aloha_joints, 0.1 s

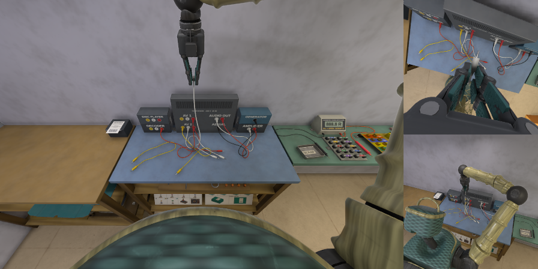R joints 136 24 69 102 -54 -82 68, 649 30 462, 9 -1 -100, 0 -100 1, 11. Torso joints 583. Base. Head 0 46. Camera 131 -1 682, 70 0 -72, 0 -100 0
[2.373, 0.419, 1.205, 1.780, -0.950, -1.428, 1.189, 0.10, 0.583, 0.000, 0.000, 0.000, -0.003, 0.801]

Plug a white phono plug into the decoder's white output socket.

[2.372, 0.420, 1.205, 1.782, -0.951, -1.424, 1.190, 0.00, 0.583, 0.000, 0.000, 0.000, -0.003, 0.801]
